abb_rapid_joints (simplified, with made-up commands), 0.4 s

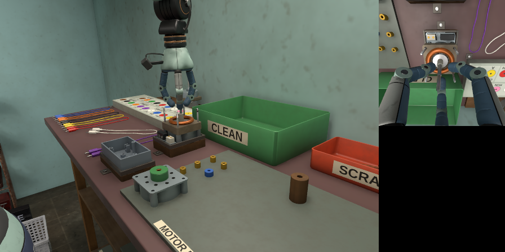R joints -20 30 92 -4 51 -37, 495 181 131, 0 -1 -100, 51 86 -1, 28, tips 0 -22 147, 19 11 146, -19 11 147. Torso joints 288. Base. Camera 93 -427 300, 55 77 -31, 80 -59 -5
MoveAbsJ [-20.1,30.5,92.0,-4.0,51.3,-36.7], v10, fine, tool0;
g_MoveTo 28.0;
Set_thumb [0.0,-22.1,146.5];
Set_index [19.1,10.9,146.5];
Set_middle [-19.3,10.6,146.7];
Set_torso [288.3];
Set_base [0.0,0.0,0.0];

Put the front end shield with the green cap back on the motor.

MoveAbsJ [-20.0,29.7,92.0,-3.5,51.8,-37.1], v20, fine, tool0;
g_MoveTo 27.6;
Set_thumb [0.0,-22.2,146.5];
Set_index [18.7,10.6,146.0];
Set_middle [-20.1,11.3,146.0];
